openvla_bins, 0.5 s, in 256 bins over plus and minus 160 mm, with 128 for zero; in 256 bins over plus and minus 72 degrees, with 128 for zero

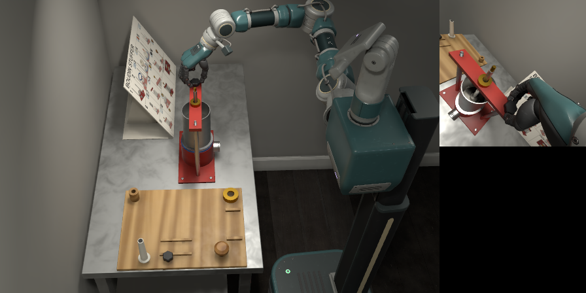R -83 -220 1728, 1 67 75, -95 24 -20, 27, tips 15 25 125, 24 66 126, 6 67 126, -10 40 66, -21 39 60. Base. Camera 1428, 0 -67 -75

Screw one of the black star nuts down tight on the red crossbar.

129 129 128 129 149 151 20 130 146 122 127 119 125 127 121 124 128 128 123 129 129 124 128 128 128
